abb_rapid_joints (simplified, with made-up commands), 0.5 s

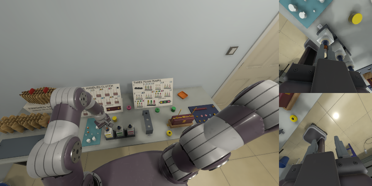R joints 80 6 26 115 0 32 -40, 112 -493 302, 0 0 -100, -64 -76 0, 53. L joints -7 31 32 98 1 20 38, 416 143 172, -1 0 -100, 52 -85 0, 11. Torso joints 817. Base. Camera 19 -21 914, 67 -16 -72, -24 -97 0
T_ROB_R: MoveAbsJ [80.4,6.3,25.7,115.3,0.0,32.4,-40.3], v10, fine, tool0;
T_ROB_R: g_MoveTo 52.8;
T_ROB_L: MoveAbsJ [-7.1,30.6,31.9,98.3,0.7,19.7,37.7], v10, fine, tool0;
T_ROB_L: g_MoveTo 11.3;
Set_torso [817.2];
Set_base [0.0,0.0,0.0];

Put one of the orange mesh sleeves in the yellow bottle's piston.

T_ROB_L: MoveAbsJ [-7.2,31.6,32.3,97.7,0.6,18.8,37.9], v20, fine, tool0;
T_ROB_L: g_MoveTo 22.4;
Set_base [0.1,0.1,0.0];
